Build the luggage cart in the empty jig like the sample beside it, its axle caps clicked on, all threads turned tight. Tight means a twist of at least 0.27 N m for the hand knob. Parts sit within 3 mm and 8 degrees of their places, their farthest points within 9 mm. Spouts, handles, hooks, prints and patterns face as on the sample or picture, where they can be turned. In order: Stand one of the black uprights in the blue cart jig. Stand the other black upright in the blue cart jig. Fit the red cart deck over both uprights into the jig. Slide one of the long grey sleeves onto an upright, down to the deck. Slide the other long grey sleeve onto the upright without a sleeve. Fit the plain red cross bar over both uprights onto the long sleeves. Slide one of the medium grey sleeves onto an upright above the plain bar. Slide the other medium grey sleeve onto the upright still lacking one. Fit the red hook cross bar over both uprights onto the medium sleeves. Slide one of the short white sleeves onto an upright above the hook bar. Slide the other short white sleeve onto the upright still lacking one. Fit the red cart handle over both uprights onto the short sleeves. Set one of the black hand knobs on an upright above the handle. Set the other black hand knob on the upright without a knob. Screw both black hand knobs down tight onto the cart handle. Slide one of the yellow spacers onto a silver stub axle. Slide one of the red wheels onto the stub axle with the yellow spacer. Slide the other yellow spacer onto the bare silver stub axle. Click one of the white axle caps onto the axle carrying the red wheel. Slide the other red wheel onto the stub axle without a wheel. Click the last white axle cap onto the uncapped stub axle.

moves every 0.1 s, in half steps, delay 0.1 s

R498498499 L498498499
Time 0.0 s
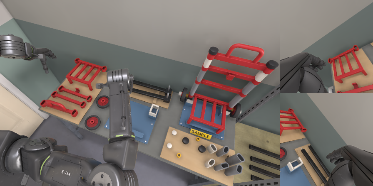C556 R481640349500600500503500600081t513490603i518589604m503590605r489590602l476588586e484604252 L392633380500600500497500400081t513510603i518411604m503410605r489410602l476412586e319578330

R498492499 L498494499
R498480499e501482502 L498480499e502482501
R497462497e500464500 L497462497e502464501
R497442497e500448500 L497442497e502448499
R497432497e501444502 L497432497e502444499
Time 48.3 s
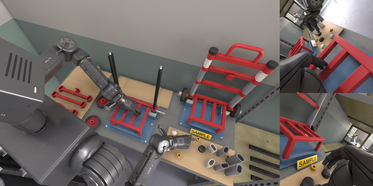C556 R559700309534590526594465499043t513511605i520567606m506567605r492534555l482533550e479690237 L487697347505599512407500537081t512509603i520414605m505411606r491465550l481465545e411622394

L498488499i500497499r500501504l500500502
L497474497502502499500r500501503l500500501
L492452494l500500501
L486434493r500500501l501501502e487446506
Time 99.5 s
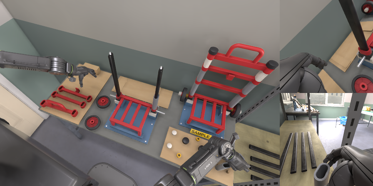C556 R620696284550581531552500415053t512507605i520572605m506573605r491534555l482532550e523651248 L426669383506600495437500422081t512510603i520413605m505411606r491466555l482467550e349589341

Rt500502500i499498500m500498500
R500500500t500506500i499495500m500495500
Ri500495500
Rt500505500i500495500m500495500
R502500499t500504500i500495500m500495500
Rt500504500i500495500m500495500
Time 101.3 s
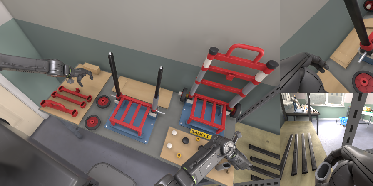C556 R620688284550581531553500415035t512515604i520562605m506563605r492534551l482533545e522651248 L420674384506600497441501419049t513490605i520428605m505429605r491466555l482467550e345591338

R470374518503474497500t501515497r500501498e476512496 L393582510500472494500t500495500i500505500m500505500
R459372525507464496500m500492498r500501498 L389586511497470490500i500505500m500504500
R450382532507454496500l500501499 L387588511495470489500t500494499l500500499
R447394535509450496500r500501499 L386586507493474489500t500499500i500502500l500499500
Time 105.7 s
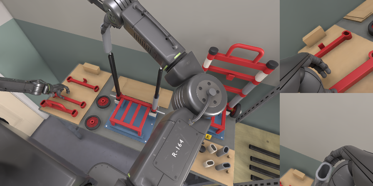C556 R468584377444581516529501596034t512515604i520562605m506563605r492536547l481535543e533576293 L377709385511599491463496407032t513483604i520438605m505438606r491466555l482468550e339605329

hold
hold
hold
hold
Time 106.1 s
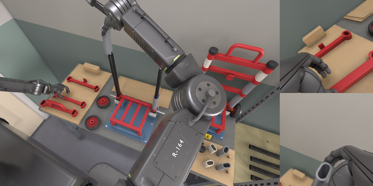C556 R468585377444581517529500596034t512516604i520562605m506563605r492536547l481535543e533577293 L377709385511599491463496407032t513483604i520438605m505438606r491466555l482468550e339605329

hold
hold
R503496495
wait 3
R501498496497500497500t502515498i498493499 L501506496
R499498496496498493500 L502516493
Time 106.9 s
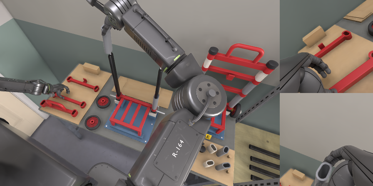C556 R469585377444581517529500596034t512515604i520562605m506563605r492536547l481535543e533576292 L377709385511599491463496407032t513483604i520438605m505438606r491466555l482468550e339605329

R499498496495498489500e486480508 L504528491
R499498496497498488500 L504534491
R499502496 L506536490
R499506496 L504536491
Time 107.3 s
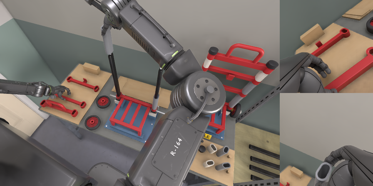C556 R468585377449585514528501596034t512515605i519562605m506563605r492536547l481535543e532574293 L378714384512599491463496407032t513483604i520438605m505438606r491466555l482468550e340610328

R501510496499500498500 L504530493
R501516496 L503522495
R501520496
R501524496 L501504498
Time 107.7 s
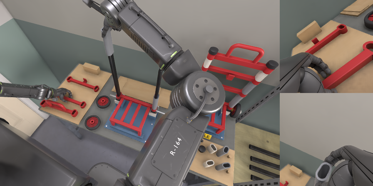C556 R468588377449585514528501596034t512515605i519562605m506563605r492536547l481535543e532575293 L378718383512599491463496407032t513483604i520438605m505438606r491466555l482468550e342614327

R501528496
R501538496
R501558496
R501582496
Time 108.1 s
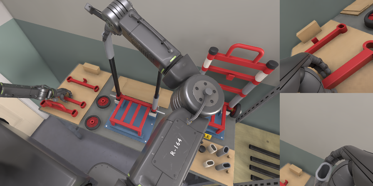C556 R468594377450585514528501596034t512515605i519562605m506563605r492536547l481535543e533578293 L378718383512599491463496407032t513483604i520438605m505438606r491466555l482468550e342614327

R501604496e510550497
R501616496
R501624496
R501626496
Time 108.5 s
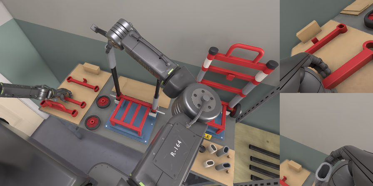C556 R468612377449585514528501596034t512515605i519562605m506563605r492536547l481535543e534587292 L378718383511599491463496407032t513483604i520438605m505438606r491466555l482468550e342614327

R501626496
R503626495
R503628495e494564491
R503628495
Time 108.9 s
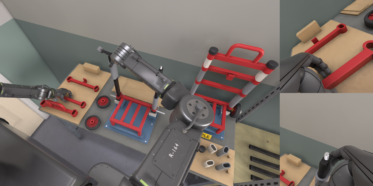C556 R468632377449585514528501596034t512515605i519562605m506563605r492536547l481535543e534599290 L378718383512599491463496407032t513483604i520438605m505438606r491466555l482468550e342614327

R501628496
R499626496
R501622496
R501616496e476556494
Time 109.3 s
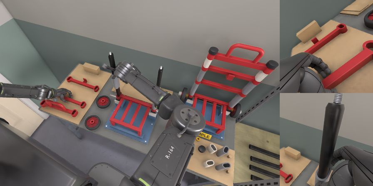C556 R468653377449585514528501596034t512515605i519562605m506563605r492536547l481535543e532610289 L378718383511599491463496407032t513483604i520438605m505438606r491466555l482468550e342614327

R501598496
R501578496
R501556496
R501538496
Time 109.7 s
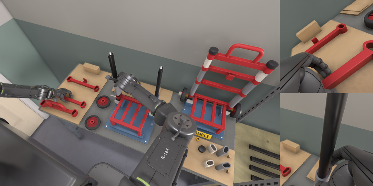C556 R468666377449585514528501596034t512515605i519562605m506563605r492536547l481535543e529615288 L378718383511599491463496407032t513483604i520438605m505438606r491466555l482468550e342614327

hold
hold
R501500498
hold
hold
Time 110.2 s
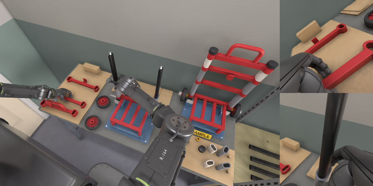C556 R468670377449585514528501596034t513515605i519562605m506563605r492536547l481535543e528618287 L378718383512599491463496407032t513483604i520438605m505438606r491466555l482468550e342614327

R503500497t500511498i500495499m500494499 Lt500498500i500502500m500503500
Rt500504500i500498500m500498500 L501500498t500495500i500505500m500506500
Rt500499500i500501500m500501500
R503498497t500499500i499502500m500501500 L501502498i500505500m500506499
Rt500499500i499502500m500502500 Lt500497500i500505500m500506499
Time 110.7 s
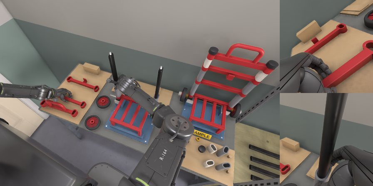C556 R469670377449585514528501596037t513514605i520563605m506564605r492536547l481535543e528618287 L378719383512599491463496407022t513479604i520443605m505444605r491466555l482468550e342615327

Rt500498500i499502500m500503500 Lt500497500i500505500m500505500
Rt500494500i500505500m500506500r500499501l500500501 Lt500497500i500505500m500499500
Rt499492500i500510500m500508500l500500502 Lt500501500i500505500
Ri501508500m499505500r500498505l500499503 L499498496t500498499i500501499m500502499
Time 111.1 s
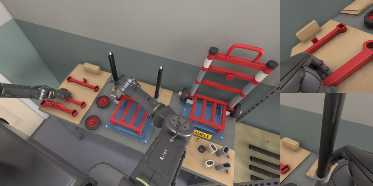C556 R469670376449585514528501596046t513510605i519567605m506569605r492536547l481535543e528618287 L378719383512599491463496407017t513477604i520448606m505447605r491466555l482468550e342615327

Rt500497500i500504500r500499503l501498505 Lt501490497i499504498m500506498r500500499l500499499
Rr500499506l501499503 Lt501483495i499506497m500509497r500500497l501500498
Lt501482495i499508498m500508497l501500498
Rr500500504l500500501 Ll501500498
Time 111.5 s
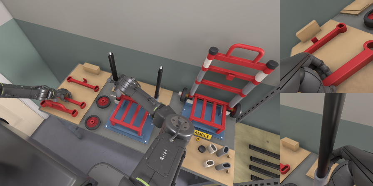C556 R469670377449585514528501596055t513505605i520573606m505572605r492534553l482534548e528618287 L378719383511599491463496407015t513476604i520449605m505449604r491466554l482467549e342615327

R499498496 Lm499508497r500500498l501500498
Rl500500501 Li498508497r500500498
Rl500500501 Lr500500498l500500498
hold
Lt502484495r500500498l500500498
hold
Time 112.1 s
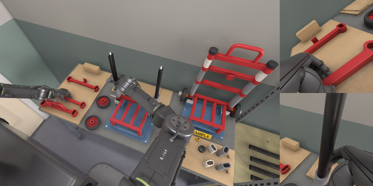C556 R469670376449585514528501596055t513505605i519573606m505572605r492534556l482534549e528618287 L378719383512599491463496407014t513476604i520449605m505449605r492467550l482467545e342615327

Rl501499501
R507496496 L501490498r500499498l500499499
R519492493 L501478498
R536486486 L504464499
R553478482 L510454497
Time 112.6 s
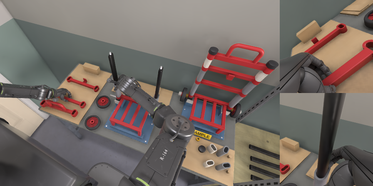C556 R469670376450585514528501596055t513505605i519573606m505572605r492534556l482533550e529618287 L378718383512599491463496407014t513476604i520449605m505449605r492466548l482466544e342614327

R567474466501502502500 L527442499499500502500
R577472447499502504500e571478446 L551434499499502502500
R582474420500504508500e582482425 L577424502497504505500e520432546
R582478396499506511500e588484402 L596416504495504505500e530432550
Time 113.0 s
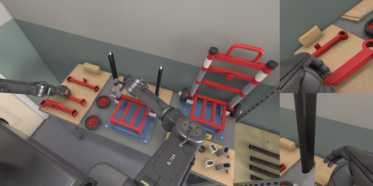C556 R480666371449585514529501596055t513505605i519573606m505572605r492534556l482533550e540614278 L383709384511599491462496407014t513476604i520449605m505449605r492466548l482466544e341604332

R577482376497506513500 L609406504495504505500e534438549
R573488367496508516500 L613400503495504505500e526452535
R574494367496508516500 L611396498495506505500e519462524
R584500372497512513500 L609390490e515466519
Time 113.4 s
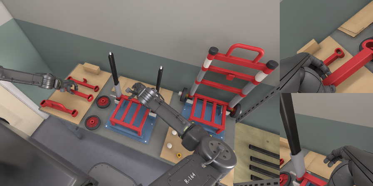C556 R493663353444581516533504594055t513505605i519573606m505572605r492534556l482533550e554613259 L400694385507599489461492408014t513476604i520449605m505449605r492466548l482466544e345595338

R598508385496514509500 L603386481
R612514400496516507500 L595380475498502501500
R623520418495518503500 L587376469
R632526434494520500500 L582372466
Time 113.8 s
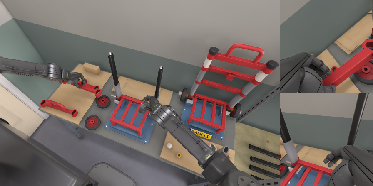C556 R509664335441578519540508591055t513505605i519573606m505572605r492534556l482533550e560608239 L416676382506599487459491409014t513476604i520449605m505449605r492466548l482466544e346590339

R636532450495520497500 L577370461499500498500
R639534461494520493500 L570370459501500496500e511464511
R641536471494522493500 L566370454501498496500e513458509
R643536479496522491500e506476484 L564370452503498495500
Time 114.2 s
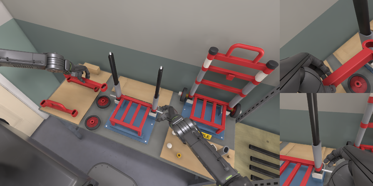C556 R528668328443579523549510587055t513505605i519573606m505572605r492534556l482533550e562605230 L427658377506599487459491409014t513476604i520449605m505449605r492466548l482466544e347586340

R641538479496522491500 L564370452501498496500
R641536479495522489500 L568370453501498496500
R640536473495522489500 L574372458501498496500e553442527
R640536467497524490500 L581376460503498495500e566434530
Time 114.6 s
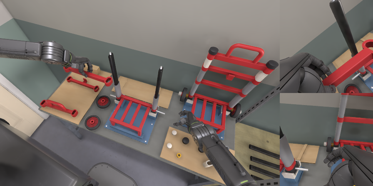C556 R551675325450582527559510580055t513505605i519573606m505572605r492534556l482533550e563601228 L438638370509599488460493409014t513476604i520449605m505449605r492466548l482466544e350579342

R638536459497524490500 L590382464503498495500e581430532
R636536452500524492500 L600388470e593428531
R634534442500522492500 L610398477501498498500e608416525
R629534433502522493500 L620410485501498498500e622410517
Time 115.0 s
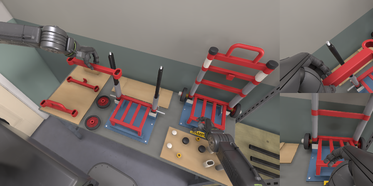C556 R576681319458585532570508571055t513505605i519573606m505572605r492534556l482533550e563601227 L454616364511599490461495408014t513476604i520449605m505449605r492466548l482466544e366565349

R624534420505520495500 L628424493501496498500e633418510
R617532409507520496500 L635438502503498497500e640440506
R608532401510520497500 L634452508e637458501
R600530399510518497500 L627464510504498499500t500484495m500509496r500499499l500499499e632460490
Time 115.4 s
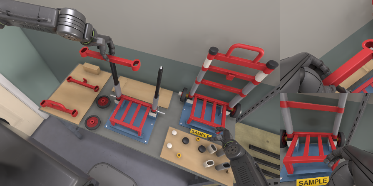C556 R596687306464585538578505562055t513505605i519573606m505572605r492534556l482533550e560609221 L475605364512599491463496407014t513476604i520449605m505449605r492466548l482466544e387554350

R588530409510516497500 L608480511e614470486
R572530421508514498500 L583498509e590486489
R553528443506512498500e476554510 L553512507e561502494
R534528464503508497500 L526526505e533512502
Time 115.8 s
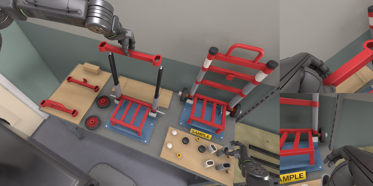C556 R611692292468583545583502556055t513505605i519573606m505572605r492534556l482533550e556618219 L493602365511599492463496407014t512476604i520449605m505449605r492465547l482465543e403550348

R516522481501506498500 L507524504
L498516501
hold
hold
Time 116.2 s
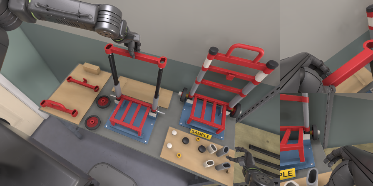C556 R614696289470583547585500553055t513505605i519573606m505572605r492534556l482533550e554622221 L495605366512599492463497407014t512476604i519449605m505449605r492465547l482465543e405551349

R498498499
hold
hold
hold
R494496500 L494498502
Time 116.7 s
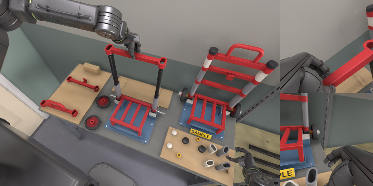C556 R614696289470583547585500553055t513505605i519573606m505572605r492534556l482533550e554622221 L495606366512599492463497407014t512476604i519449605m505449605r492465547l482465543e405551349

R492496502 L492498502
hold
hold
hold
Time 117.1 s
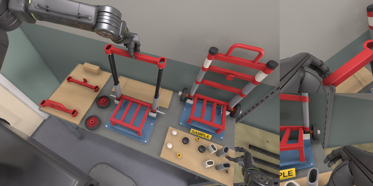C556 R614696290470583547585500553055t513505605i519573606m505572605r492534556l482533550e554622221 L495606366512599492463497407014t512476604i519449605m505449605r492465547l482465543e404551349

R498496499
hold
Rt500498500
R496502501502498499500t500499500m500499500 L498502499502500499500
R493508506502496499500t500505500i500497500m500497500r500500499l500500499 L498508499502500501500
R491518513502494499500t500501500i500499500m500501500r500499500l499500500 L499512498
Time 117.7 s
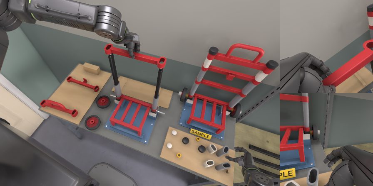C556 R614696290470583547585500553056t513504605i519573606m505572605r492534556l482533550e554622221 L495606366512599493463497407014t512476604i519449605m505449605r492465547l482465543e404551349

R488526518500494500500t500502500i500499500m500499500r500500499l500500499 L498512501502500501500t502484495i499507498r499499500
R486530518500494500500t500499500i500501500m500502500r500500501l500500501 L498512501
R486530518t500500499 L496514499
R485524514 L496516499
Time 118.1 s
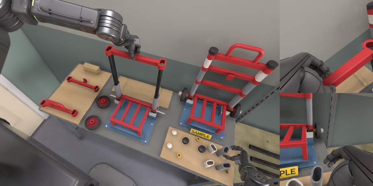C556 R613701292468582547583500556053t513507605i519572606m505572605r492534556l482533550e553626227 L495608366511599494463498407014t513476604i520449605m505449605r491464547l482465543e405552349

R489518511 L495518497
R491510506r500500499 L498518499
L498518499
L498512499
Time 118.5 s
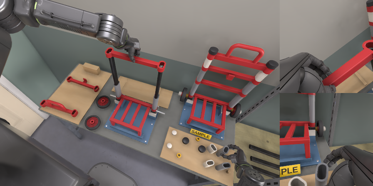C556 R611704294468583547582500557053t513507604i519572606m505573605r492534556l482533551e551629232 L495612366511599494463498407014t513476604i520449605m505449605r491464547l482465543e406554350

R496498499
hold
hold
L496510499
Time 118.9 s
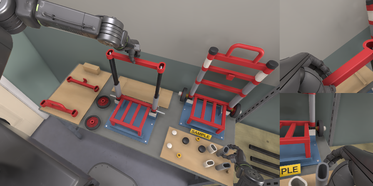C556 R611704295468583547583500556053t513507604i519572606m505573605r492534555l482533551e551629232 L495613366511599494463498407014t513476604i520449605m505449605r491464547l482465543e406554350

L496522499
L496546499e510518506
L496566499e514524507
L496586499
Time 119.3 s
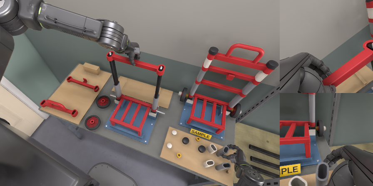C556 R611704295468583547583500556053t513507604i519572606m505573605r492534555l482533551e551629232 L495619366511599494463498407014t513476604i520449605m505449605r491464547l482465543e407557351

L497598497
L497608497502500501500
L496612499
L496612499e525562510
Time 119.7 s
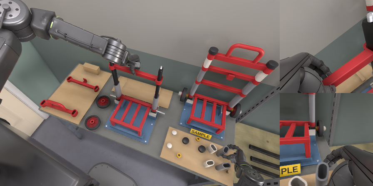C556 R611704295468583547583500556053t513507604i519572606m505573605r492534555l482533551e551629232 L495636366510599494463499407014t513476604i520449605m505449605r491464547l482465543e410565353

L496610499e527564507
L495604497500502500500e522558505
L495594497e519556503
L495578497
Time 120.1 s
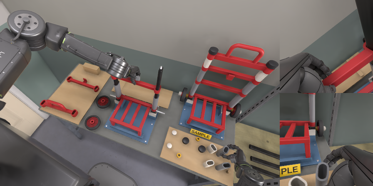C556 R611704295468583547583500556053t513507604i519572606m505573605r492534555l482533551e551629231 L495653366510599494463499407014t513476604i520449605m505449605r491464547l482465543e414575354

L497560497
L496542499
L496528499
L496516499
